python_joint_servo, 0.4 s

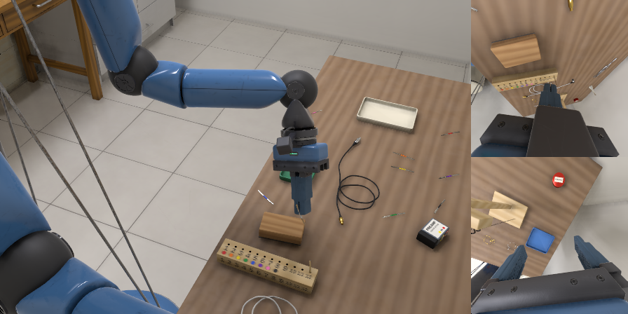R joints 21 22 87 0 -105 132, 552 -392 196, 8 -2 -100, 46 -88 6, 94. L joints 3 6 90 31 -85 67, 515 125 118, 20 -50 -84, 90 -25 36, 1. Torso joints 804. Camera 553 -555 815, -19 74 -65, 97 25 0
right.servo_j([0.361, 0.392, 1.524, 0.007, -1.829, 2.300])
right.gripper.move(0.094)
left.servo_j([0.054, 0.097, 1.577, 0.538, -1.490, 1.171])
left.gripper.move(0.001)
torso.move(0.804)

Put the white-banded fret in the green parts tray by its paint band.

right.servo_j([0.360, 0.393, 1.521, 0.006, -1.827, 2.300])
left.servo_j([0.271, -0.150, 1.805, 0.448, -1.136, 0.475])
left.gripper.move(0.000)
